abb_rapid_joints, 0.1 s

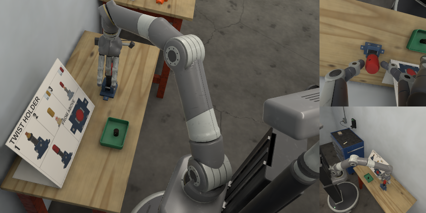R joints 42 40 16 71 -35 83 -162, 614 -357 968, 0 0 -100, -37 93 0, 44, tips 0 -35 176, 30 124 157, 0 33 178, -30 122 160. Torso joints 685. Base. Camera 172 522 1917, 12 -63 -77, -92 -37 15
MoveAbsJ [42.2,40.4,15.8,70.7,-34.7,83.4,-162.2], vmax, fine, tool0;
g_MoveTo 44.3;
Set_thumb [0.0,-35.0,176.0];
Set_index [30.3,124.3,157.1];
Set_middle [0.0,32.6,178.2];
Set_ring [-30.3,121.9,159.5];
Set_torso [684.5];
Set_base [0.0,0.0,0.0];

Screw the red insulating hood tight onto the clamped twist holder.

MoveAbsJ [42.1,40.4,15.6,70.6,-34.6,83.4,-161.6], vmax, fine, tool0;
g_MoveTo 41.0;
Set_thumb [0.0,-31.0,176.0];
Set_index [30.3,124.1,157.4];
Set_middle [0.0,28.7,178.2];
Set_ring [-30.3,126.0,155.4];
